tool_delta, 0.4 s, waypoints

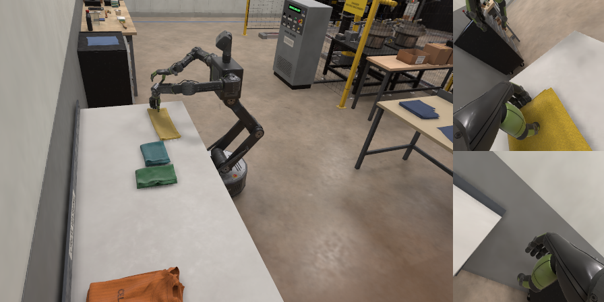R -502 1048 2399, -49 86 -10, -85 -50 -17, 47, tips 15 16 124, 21 78 125, 4 78 125, -13 78 122, -27 80 110. L -448 1163 2145, 4 99 -12, 37 -13 -92, 47, tips 15 -16 124, 21 -78 125, 4 -77 124, -13 -76 122, -28 -78 110. Base. Camera 2001, 5 58 81, 100 -8 0

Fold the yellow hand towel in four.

R500500500500500500501t500500500i500499500m500500500r500499500l500499500 L500505507497500500464t501476495i500516498m500509500r500508500l500507500 B500500500
